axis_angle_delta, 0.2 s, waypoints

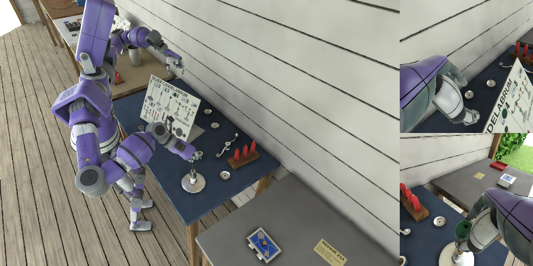R 439 -285 221, 25 32 -91, 78 -63 -1, 22, tips 15 20 124, 15 69 125, 7 45 63, -10 43 56. L 381 265 332, 4 -34 -94, -100 -9 -1, 37, tips 15 -11 124, 15 -82 125, 6 -44 74, -10 -40 66. Base. Camera 424 -980 1035, 5 72 -70, 100 -8 -1

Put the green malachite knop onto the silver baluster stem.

right position: 0.0 0.0 -0.5; rotation: 0.01 1.00 -0.08 0.4; gripper: 0.7; thumb: 0.1 1.5 -0.3; index: 0.2 -1.4 -0.4; middle: 0.0 0.0 0.0; ring: 0.0 0.0 0.0
left position: 0.0 0.0 0.0; thumb: 0.0 0.0 0.0; index: 0.0 0.0 0.0; middle: 0.0 0.0 0.0; ring: 0.0 -0.1 -0.1
base: 0.0 0.0 0.0
